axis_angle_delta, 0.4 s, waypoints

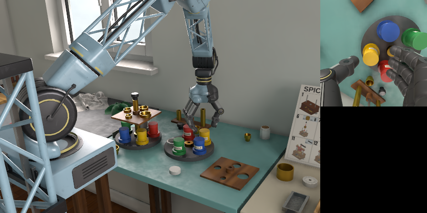R 746 -44 112, -1 2 -100, -73 68 2, 66, tips 0 -45 176, 30 43 178, 0 44 178, -30 43 178. Camera -401 -733 713, 73 58 -36, 61 -79 -5

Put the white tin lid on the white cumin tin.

position: -9.0 -0.4 2.1; rotation: -0.02 -0.01 -1.00 18.6; gripper: 6.6; thumb: 0.0 0.0 0.0; index: 0.0 0.0 0.0; middle: 0.0 0.0 0.0; ring: 0.0 0.0 0.0
